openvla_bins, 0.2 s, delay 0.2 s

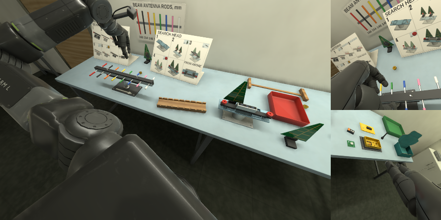R 551 290 34, 2 70 72, 93 -28 25, 30, tips 56 104 75, 27 143 97, 4 153 102, -18 144 97, -40 123 85. L -188 -283 548, 3 61 79, -2 79 -61, 21, tips 15 -22 124, 15 -72 126, 6 -43 74, -10 -40 66, -21 -39 59. Base. Head 45 50. Camera 542, -2 -62 -79

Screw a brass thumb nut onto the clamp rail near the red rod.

128 128 128 128 128 128 78 128 128 128 128 128 128 128 128 128 128 128 128 128 128 128 132 127 122 127 126 124 56 128 128 128 128 128 128 128 128 128 128 128 128 128 128 128 128 128 128 128 128
